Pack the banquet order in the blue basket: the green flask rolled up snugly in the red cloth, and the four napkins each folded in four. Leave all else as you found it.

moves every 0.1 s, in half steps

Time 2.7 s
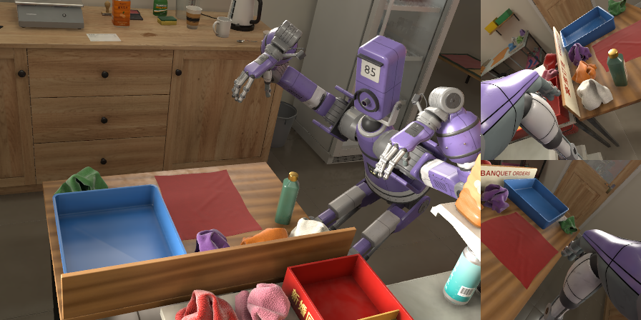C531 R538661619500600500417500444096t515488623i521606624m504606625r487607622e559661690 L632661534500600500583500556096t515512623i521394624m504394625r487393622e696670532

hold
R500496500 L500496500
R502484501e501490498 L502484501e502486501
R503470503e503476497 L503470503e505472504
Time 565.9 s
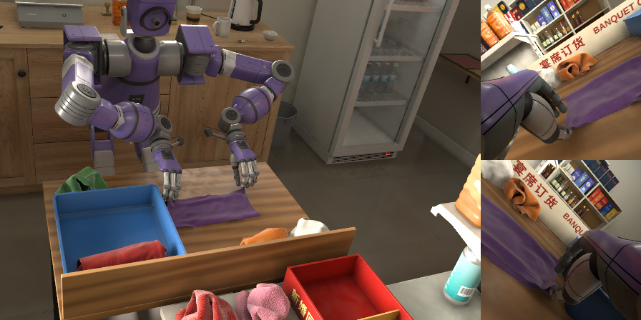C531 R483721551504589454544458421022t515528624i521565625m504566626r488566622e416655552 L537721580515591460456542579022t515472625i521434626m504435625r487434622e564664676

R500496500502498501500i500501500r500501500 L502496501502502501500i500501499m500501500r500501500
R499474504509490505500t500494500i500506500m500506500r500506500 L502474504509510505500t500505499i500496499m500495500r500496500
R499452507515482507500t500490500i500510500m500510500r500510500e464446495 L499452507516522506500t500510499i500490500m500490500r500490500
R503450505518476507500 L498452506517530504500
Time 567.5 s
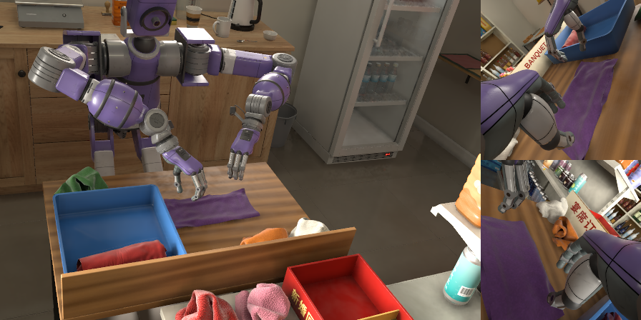C531 R497706539510599492592488463042t515518624i521575625m504576626r488576622e401633553 L529707574499599485534515593042t515482624i521425625m504425625r487424622e565655672

R532496485509468502500e525512498 L480500483508536494500
R532502493505466504500 L479502484505536494500
R534508498503466505500 L476506485504538495500
R536512502500464506500 L476512485502538494500
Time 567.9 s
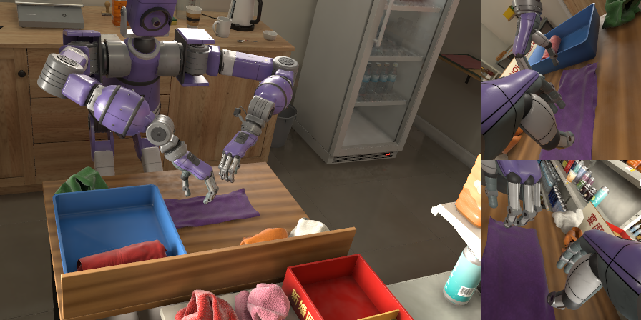C531 R504706537508600498598492484042t515518624i521575625m504576626r488576622e406638552 L525707571500599489558509581042t515482624i521425625m504425625r487424622e565655664

R537518503500464506500 L475514483502538494500
R540522503498464506500 L475518483502536494500
R543524505498464506500 L472522484502536494500
R545528510499464504500 L470526482502536494500e492504448
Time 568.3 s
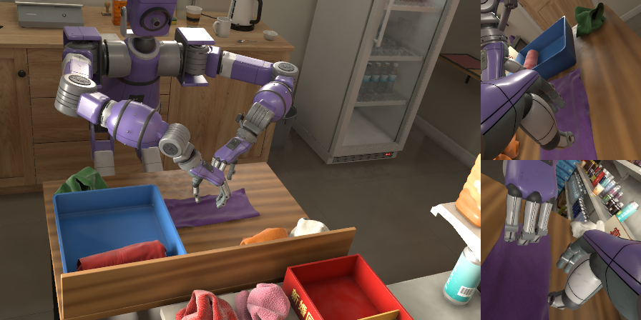C531 R512710538504600500599496510042t515518624i521575625m504576626r488576622e416650552 L520711567501600491578505563042t515482624i521425625m504425625r487424622e565657654

R545532510499464504500 L469528484502536494500
R546534514499464504500 L469530484502536494500
R545534515499466504500 L469530484501534496500
R529522509499480504500 L481520489500522497500
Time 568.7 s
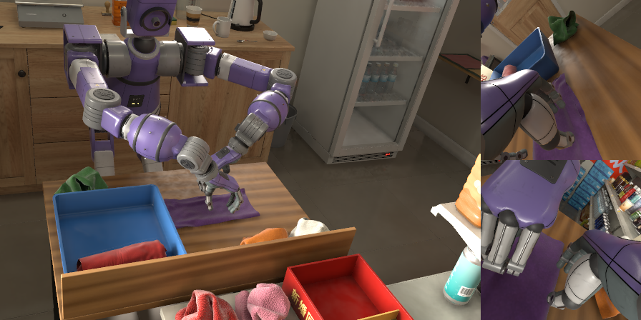C531 R522717541501600500594499535042t515518624i521575625m504576626r488576622e433660558 L513717564503600492591501541042t515482624i521425625m504425625r487424622e562659643

R510508504
hold
hold
R501516496 L500516503
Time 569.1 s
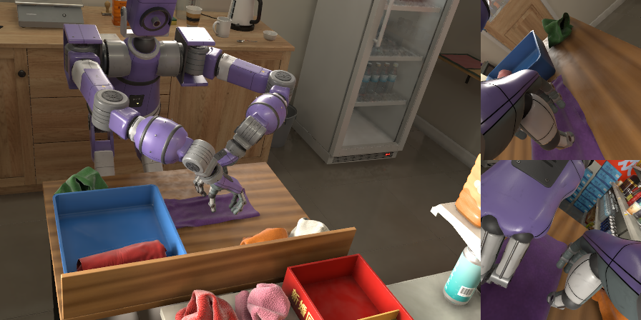C531 R523718541500600500593500537042t515518624i521575625m504576626r488576622e436661560 L512718563503600491593500538042t515482624i521425625m504425625r487424622e561659641

R501534496 L500532503
R501538498 L500536503
R501528498 L499528502
R500518500 L499518502
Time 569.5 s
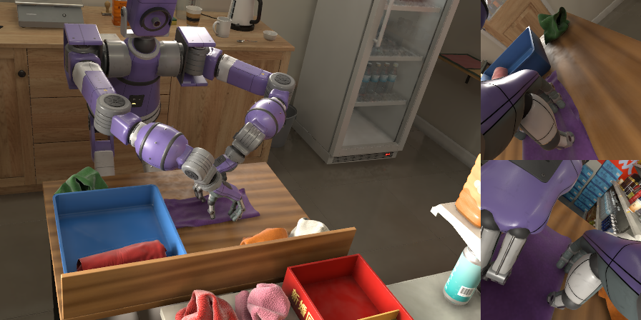C531 R523724541500600500593500537042t515518624i521575625m504576626r488576622e437664561 L512724564503600491593500538042t515482624i521425625m504425625r487424622e561662641

R500514500 L500514500
R498510499 L500510500
L500506500
hold
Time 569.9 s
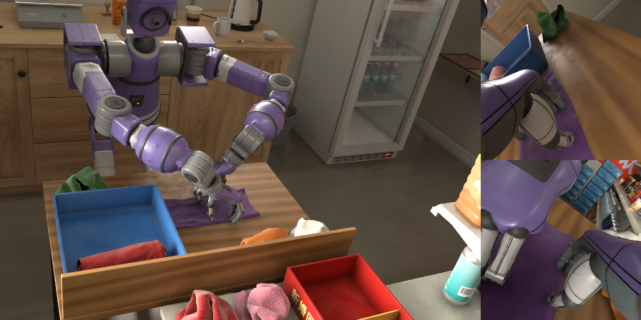C531 R523726541500600500593500537042t515518624i521575625m504576625r488576622e437666561 L512726564503600491593501538042t515482624i521425625m504425625r487424622e561663641

R500504500
Rm500499500
L501502498501500498500
Rt501500500
hold
Rt500503500i500498500m500497500r500497500 L500504500t500498500i500503500m500502500r500503500
